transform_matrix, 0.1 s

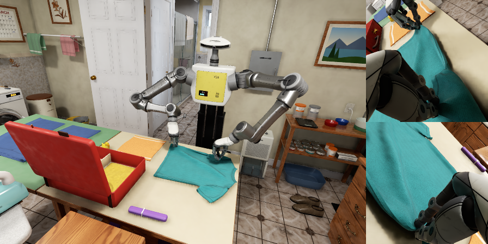R 485 -130 868, -2 0 -100, 91 41 -2, 0, tips 17 39 135, 26 51 135, 7 52 136, -11 47 60. L 518 158 871, 0 -2 -100, -4 100 -2, 0, tips 17 -40 135, 26 -53 135, 6 -52 136, -11 -51 132. Base. Camera 1495 225 1497, -88 -27 -40, -31 95 4
right matrix: -0.411 0.911 -0.018 0.485 0.912 0.411 -0.003 -0.130 0.005 -0.018 -1.000 0.868; gripper: 0.000; thumb: 0.017 0.039 0.135; index: 0.026 0.051 0.135; middle: 0.007 0.052 0.136; ring: -0.011 0.047 0.060
left matrix: -0.999 -0.042 -0.002 0.518 -0.042 0.999 -0.021 0.158 0.003 -0.021 -1.000 0.871; gripper: 0.000; thumb: 0.017 -0.040 0.135; index: 0.026 -0.053 0.135; middle: 0.006 -0.052 0.136; ring: -0.011 -0.051 0.132
base: 0.000 0.000 0.000

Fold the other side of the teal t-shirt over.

right matrix: -0.395 0.918 -0.028 0.487 0.919 0.395 -0.012 -0.130 0.001 -0.030 -1.000 0.872; thumb: 0.019 0.061 0.128; index: 0.023 0.043 0.132; middle: 0.006 0.042 0.131; ring: -0.011 0.046 0.060
left matrix: -0.999 -0.042 -0.002 0.522 -0.042 0.999 -0.020 0.160 0.003 -0.020 -1.000 0.877; thumb: 0.020 -0.062 0.127; index: 0.023 -0.042 0.131; middle: 0.006 -0.046 0.133; ring: -0.011 -0.052 0.132
